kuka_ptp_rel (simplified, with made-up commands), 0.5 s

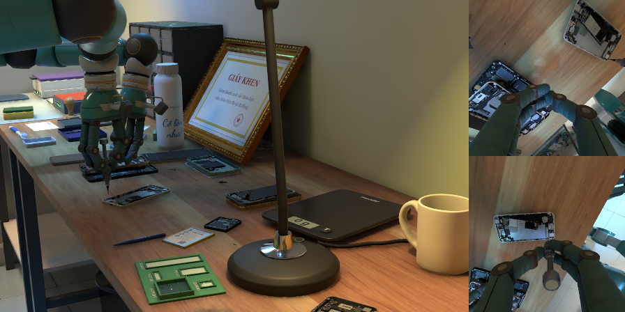R joints 117 51 -88 104 95 -77 -126, 481 -67 75, 0 -1 -100, -91 -40 0, 4, tips 0 -11 145, 12 10 146, -12 11 146. L joints 100 38 -64 66 -84 96 -88, 552 70 52, -28 -13 -95, -70 -65 30, 0, tips 0 5 145, 12 -3 147, -12 -5 146. Torso joints 382. Base. Camera 172 -1256 391, 43 87 -25, 90 -45 -2

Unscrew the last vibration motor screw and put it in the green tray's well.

R: PTP_REL {A1 0.55, A2 0.45, A3 -1.07, A4 0.17, A5 0.69, A6 0.87, A7 54.08}
R: GRIP(0.0)
L: PTP_REL {A1 -0.16, A2 -0.12, A3 -0.07, A4 -0.17, A5 -0.05, A6 -0.11, A7 -0.12}
SET_torso({t1 1.1})
